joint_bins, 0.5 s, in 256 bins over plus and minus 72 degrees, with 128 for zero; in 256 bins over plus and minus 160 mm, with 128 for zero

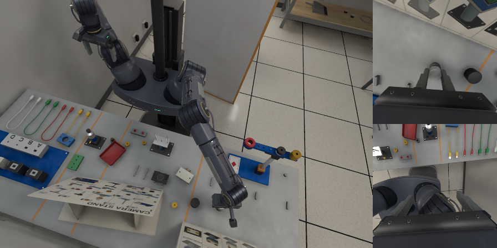R joints -40 -31 4 125 -13 100 42, 156 -200 353, 0 0 -100, 0 -100 0, 110. L joints 8 66 -59 59 40 63 -36, 540 505 43, 0 0 -100, 27 -96 0, 30. Torso joints 520. Base. Camera 776 345 1002, -52 -10 -85, -30 95 7

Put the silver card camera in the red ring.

128 128 128 128 128 128 128 255 120 116 119 133 126 139 134 60 129 128 128 128
